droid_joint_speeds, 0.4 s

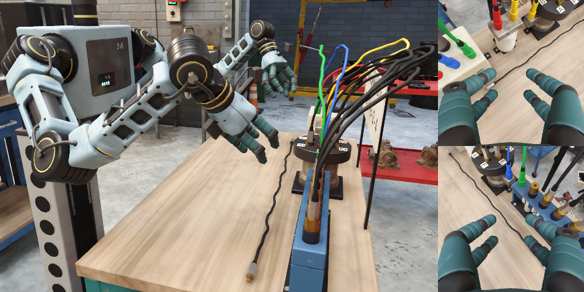R joints 44 32 -6 90 66 -98 59, 586 -245 189, 38 55 -74, 78 -62 -5, 40, tips 19 -28 131, 19 28 131, -19 28 131, -19 -28 131. L joints 41 36 -5 98 61 -103 76, 565 280 192, 42 -38 -82, -59 -80 7, 41, tips 19 29 131, 19 -28 131, -19 -29 131, -19 28 131. Torso joints 635. Base. Camera 705 -871 417, -28 90 -34, 95 30 0

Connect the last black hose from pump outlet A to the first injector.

[0.43, 0.04, -0.34, -0.63, -0.05, -0.27, -0.65, 0.63, 0.000, 0.000, 0.000, 0.000, 0.000, 0.000, 0.000, 0.000, 0.000, 0.000, 0.000, 0.000, 0.43, 0.08, -0.59, -0.53, 0.20, -0.06, -0.58, 0.63, 0.000, 0.000, 0.000, 0.000, 0.000, 0.000, 0.000, 0.000, 0.000, 0.000, 0.000, 0.000, 0.000, 0.000, 0.000, 0.000]
